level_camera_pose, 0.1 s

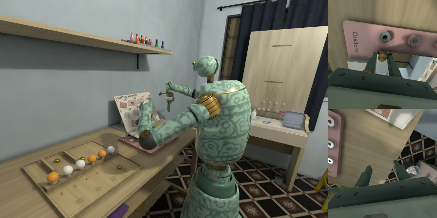R 61 356 1334, 0 100 1, -1 -1 100, 62. L -96 444 914, 0 100 0, -74 0 67, 31. Base. Camera 500, 1 26 97, 100 -5 0
R515589584500600501499499600062 L476611479500600500426500567031 B500500500

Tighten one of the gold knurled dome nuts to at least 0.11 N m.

R515589583 L476611478500600499410500543036
